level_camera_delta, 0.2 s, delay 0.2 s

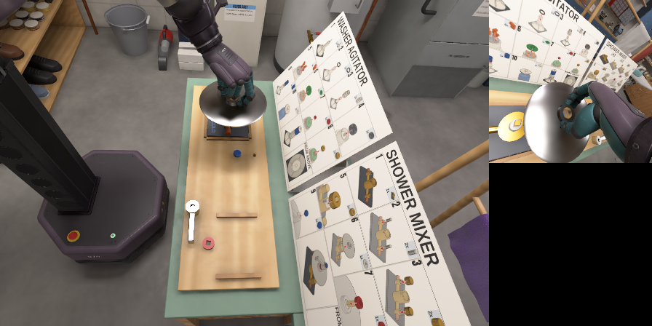R 18 497 507, 2 100 -2, 89 -3 -46, 33, tips 15 20 124, 24 68 126, 6 69 125, -10 42 56, -22 42 51. Base. Camera 668, 7 84 53, 100 -9 0

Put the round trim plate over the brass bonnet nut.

R490502588502466502485t501522494i498486496m500492497r500500500l501499501 B500500500
